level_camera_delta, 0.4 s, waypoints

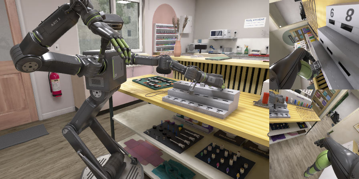R -79 70 628, 0 100 0, 94 0 -35, 96, tips 15 -12 123, 21 106 124, 4 106 125, -13 107 122, -28 104 102. L 520 287 999, 68 41 61, -67 -1 75, 15, tips 15 -26 124, 15 -67 125, 7 -45 63, -10 -43 56, -22 -42 51. Base. Camera 421, -1 28 96, 100 2 0

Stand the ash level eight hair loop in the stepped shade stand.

R500500500500500500500 L500500501500500500501t500502500i500498500m500500500r500500500l500500500 B500500500
